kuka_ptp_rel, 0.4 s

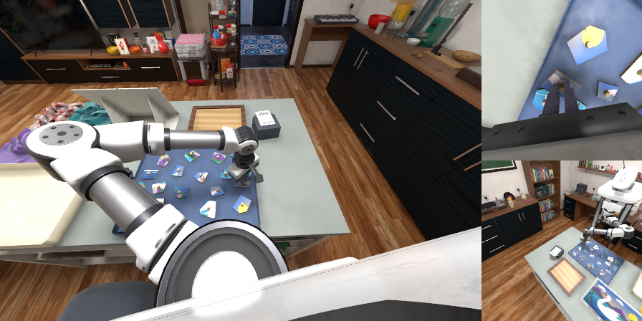R joints -50 103 101 137 89 73 62, 556 -94 53, 0 0 -100, -53 85 0, 10. Torso joints 627. Base. Camera 242 -15 611, 59 -13 -80, -21 -98 0

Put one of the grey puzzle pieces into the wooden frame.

PTP_REL {A1 2.78, A2 0.86, A3 -1.57, A4 -10.31, A5 -4.97, A6 0.97, A7 -20.16}
GRIP(0.0)
